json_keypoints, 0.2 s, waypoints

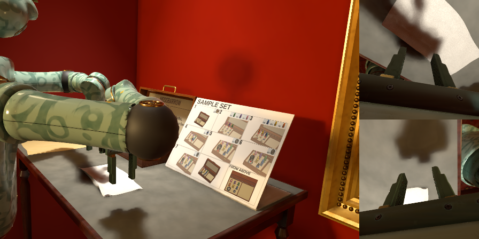R 388 -199 898, 0 0 -100, -100 -9 0, 46. L 407 61 902, 0 0 -100, 50 -87 0, 46. Base. Camera 86 -869 1200, 57 80 -19, 82 -57 5
{"right": {"points": [388.3, -199.1, 1018.1, 421.0, -196.2, 898.0, 355.3, -202.1, 898.1]}, "left": {"points": [407.4, 61.4, 1022.0, 423.7, 32.5, 902.1, 390.8, 89.4, 901.9]}, "base": [0.0, 0.0, 0.000]}

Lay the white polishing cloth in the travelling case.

{"left": {"points": [414.7, 53.3, 1011.9, 428.1, 22.7, 892.1, 401.9, 83.1, 891.8]}, "base": [0.0, -0.1, 0.000]}
